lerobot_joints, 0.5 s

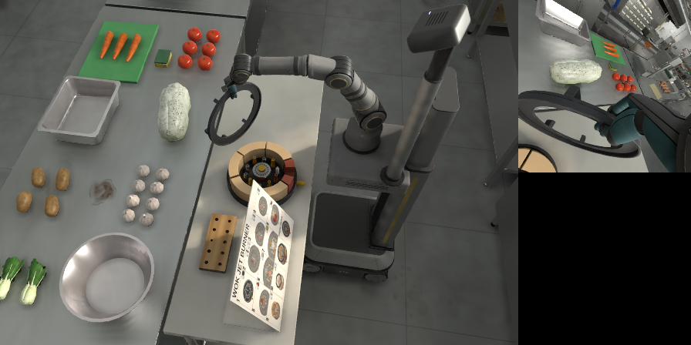R joints -24 26 -23 72 -13 69 58, 562 17 314, -12 13 -98, 62 -76 -18, 0, tips 12 42 100, 18 40 103, 4 39 102. Torso joints 574. Base. Camera 256 1158 1560, 10 -55 -83, -99 -17 -1
{"j1.pos": -24.0, "j2.pos": 25.6, "j3.pos": -22.6, "j4.pos": 72.1, "j5.pos": -13.3, "j6.pos": 69.0, "j7.pos": 58.4, "grip.pos": 0, "thumb_x.pos": 12.1, "thumb_y.pos": 42.1, "thumb_z.pos": 100.0, "index_x.pos": 17.6, "index_y.pos": 39.8, "index_z.pos": 103.2, "middle_x.pos": 3.6, "middle_y.pos": 39.4, "middle_z.pos": 102.0, "t1.pos": 573.5, "forward.pos": 0.0, "left.pos": 0.0, "turn_left.pos": 0.0}

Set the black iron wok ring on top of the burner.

{"j1.pos": -25.2, "j2.pos": 32.9, "j3.pos": -19.1, "j4.pos": 61.3, "j5.pos": -11.6, "j6.pos": 71.0, "j7.pos": 55.1, "grip.pos": 0, "thumb_x.pos": 18.5, "thumb_y.pos": 68.1, "thumb_z.pos": 81.0, "index_x.pos": 15.6, "index_y.pos": 19.7, "index_z.pos": 91.2, "middle_x.pos": 4.6, "middle_y.pos": 27.3, "middle_z.pos": 94.0, "t1.pos": 574.0, "forward.pos": -0.1, "left.pos": -0.2, "turn_left.pos": 0.0}
